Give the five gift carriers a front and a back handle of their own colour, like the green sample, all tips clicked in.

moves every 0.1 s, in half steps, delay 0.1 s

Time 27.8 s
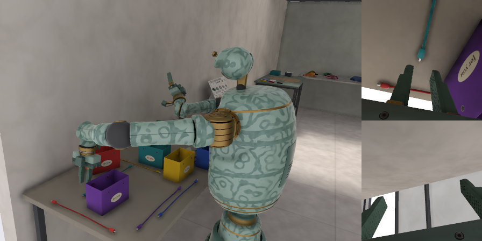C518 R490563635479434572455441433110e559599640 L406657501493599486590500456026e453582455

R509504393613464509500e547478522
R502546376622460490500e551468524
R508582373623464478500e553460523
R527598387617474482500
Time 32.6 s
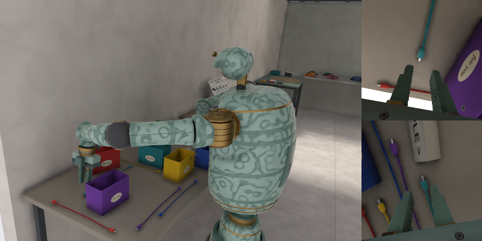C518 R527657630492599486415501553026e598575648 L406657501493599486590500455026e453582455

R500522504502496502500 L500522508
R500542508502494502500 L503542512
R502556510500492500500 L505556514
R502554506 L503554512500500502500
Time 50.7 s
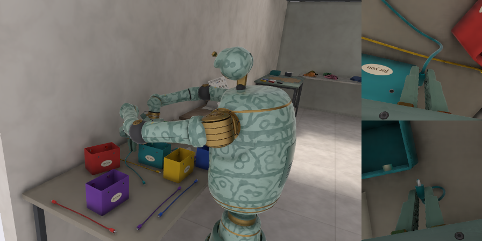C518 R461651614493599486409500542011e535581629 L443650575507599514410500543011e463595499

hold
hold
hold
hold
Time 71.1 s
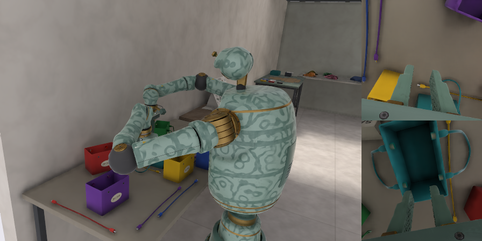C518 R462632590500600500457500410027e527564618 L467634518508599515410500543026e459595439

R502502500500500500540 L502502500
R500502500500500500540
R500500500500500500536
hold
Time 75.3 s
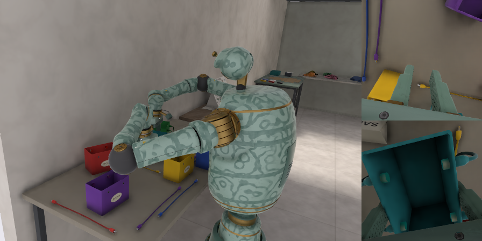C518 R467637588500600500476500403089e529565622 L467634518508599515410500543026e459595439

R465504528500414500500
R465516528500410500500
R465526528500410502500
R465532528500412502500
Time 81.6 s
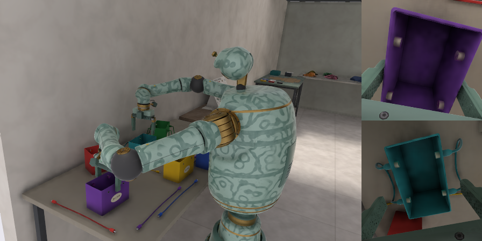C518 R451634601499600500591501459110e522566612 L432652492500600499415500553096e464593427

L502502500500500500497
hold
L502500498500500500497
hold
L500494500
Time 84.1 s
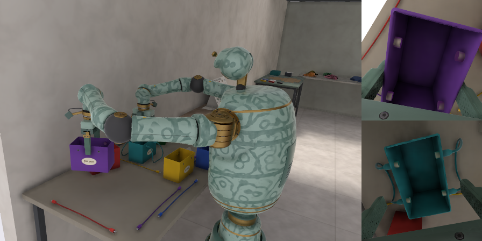C518 R451634601499600500591501459110e522566612 L414618504499600499504501600090e455572445

B459489501
B451486503
B448487502
B451488501
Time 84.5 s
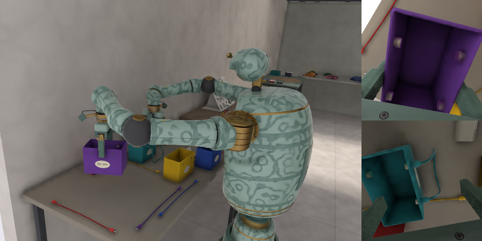C518 R465634597499600500591500459110e539566607 L429618500500600499504501600090e473572440

B459490500
B471494500
L496504502 B485497500
hold
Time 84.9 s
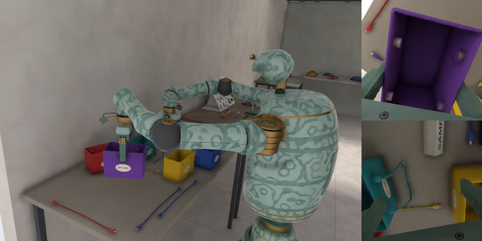C518 R487634591499600500592501460110e557566603 L451618494499600499503501600090e491572435

R496504502500500500500
hold
hold
hold
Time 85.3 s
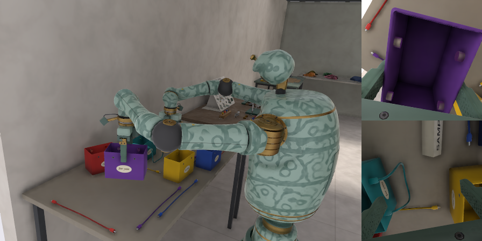C518 R487634591499600500592501460110e558566603 L451619494499600499503501600090e492572435

hold
hold
hold
hold
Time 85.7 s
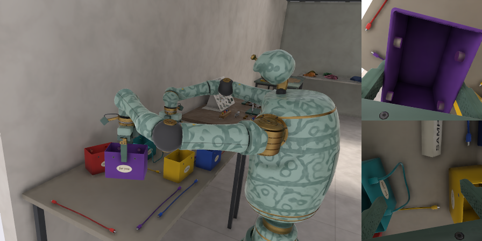C518 R487634591499600500592501460110e558566603 L451619494499600499503501600090e492572435

L502514500
L502532500
L502560498
L500586496
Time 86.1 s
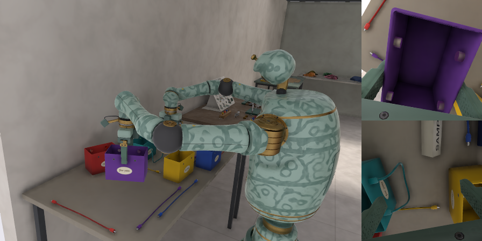C518 R487634591499600500592501460110e558566603 L451622494499600499503501600090e492574435

L500602496
L502606498
L502588498
L502562498
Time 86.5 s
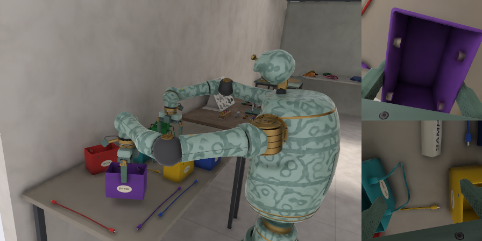C518 R487634591499600500592501460110e558566603 L451640494500600500503500600090e492585435

L502534500
L502518500
L502508500
hold
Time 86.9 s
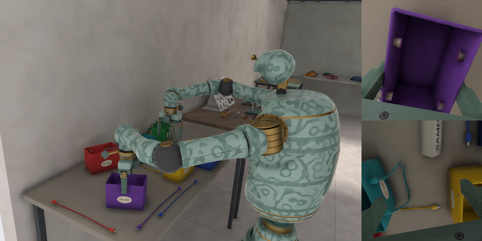C518 R487634591499600500592501460110e558566603 L451652494500600500503500600090e493589435

hold
R500502500500500500497 L502506500500500500520
hold
R502502500500500500497 L500504500
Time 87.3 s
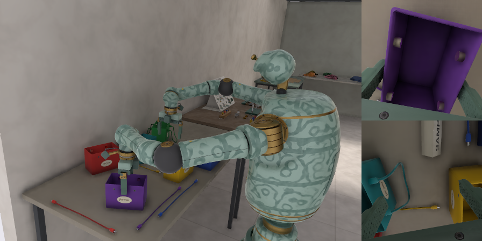C518 R487634591499600500592501460107e558566603 L451653494500600500503500600110e493590435

hold
R502500500500500500497
hold
R500502500500500500497
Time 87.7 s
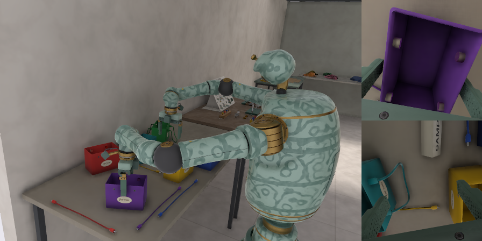C518 R487634591499600500592501460101e558566603 L451653494499600500503500600110e493590435

hold
R502500498500500500497
R502500498
R500502500500500500497
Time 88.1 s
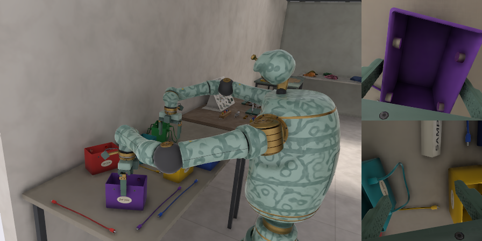C518 R487634591499600500592501460095e558566603 L451653494499600500503500600110e493590435

hold
R502502500500500500497
hold
R502500500500500502497
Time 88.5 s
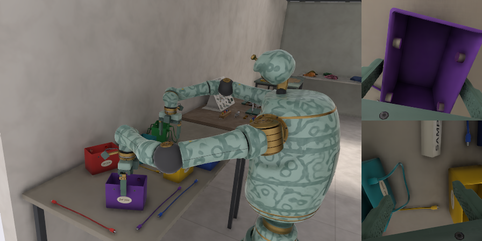C518 R487634591499600500592501460089e558566602 L451653494499600500503500600110e493590435

hold
R500500500500500500497
hold
R502502500500500500497
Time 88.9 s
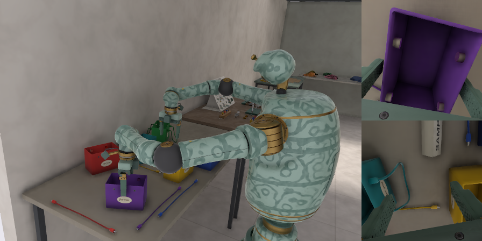C518 R487634591499600500592501460083e558566603 L451653494499600500503500600110e493590435

hold
R502502500500500500497
hold
R500502500500500500497
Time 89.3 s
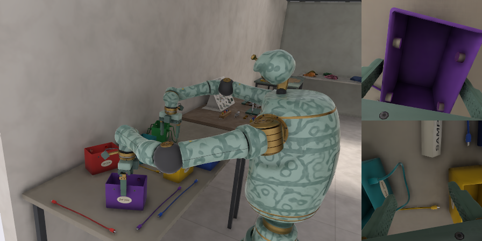C518 R487634591499600500592501460077e558566603 L451653494499600500503500600110e493590435

hold
R502500498500500500497
R502500498
R500500500500500500497
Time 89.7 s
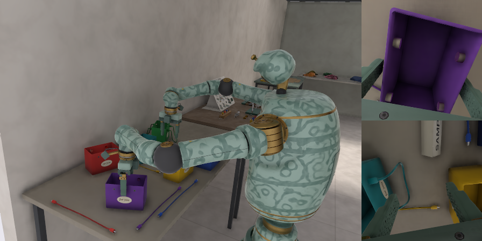C518 R487634591499600500592501460071e558566603 L451653494499600500503500600110e493590435

hold
R502502500500500500497
hold
R502502500500500500497
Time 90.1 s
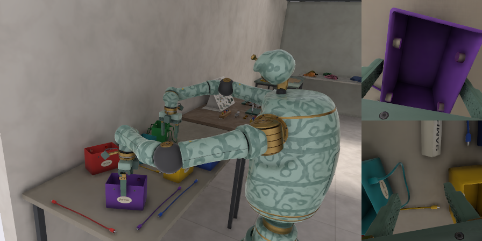C518 R487634591499600500592501460065e558566603 L451653494499600500503500600110e493590435

hold
R500502500500500500497
hold
R502500498500500500497
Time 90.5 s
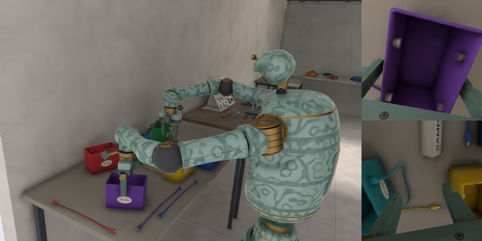C518 R487634591499600500592501460059e558566603 L451653494499600500503500600110e493590435

hold
R502502500500500500497
hold
R500502500500500500497
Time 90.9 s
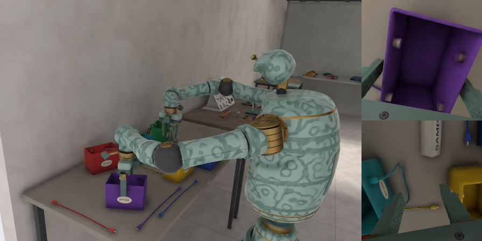C518 R487634591499600500592501460053e558566603 L451653494499600500503500600110e493590435

hold
R502500500500500500497
hold
R500502500500500500497
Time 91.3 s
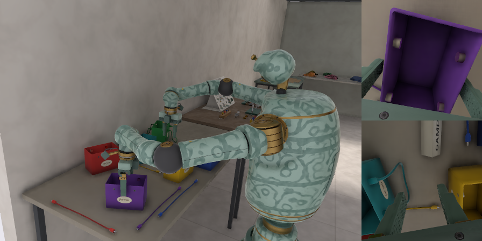C518 R487634591499600500592501460047e558566603 L451653494499600500503500600110e493590435

hold
R502502498500500500497
R502500500
R502500500500500502497
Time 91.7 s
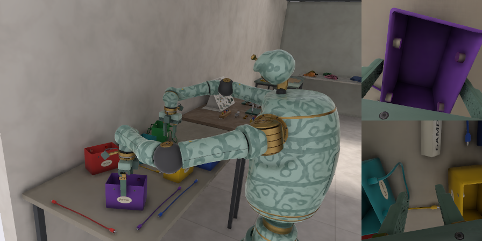C518 R487634591499600500592500460041e558566602 L451653494499600500503500600110e493590435

hold
R500502500500500500497
hold
R502502502500500500497 L502500500
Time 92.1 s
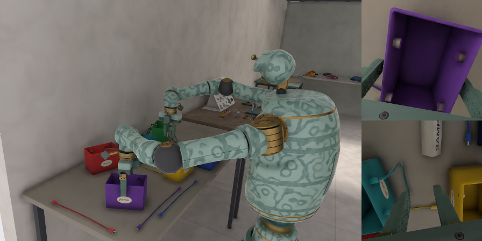C518 R487634591499600500592501460035e558566603 L451653494499600500503500600110e493590435

R510504510502500500500 L502492500
R523506523502500500497 L502480500
R540512546502502498500 L502462500
R557518565502502498497 L502446502
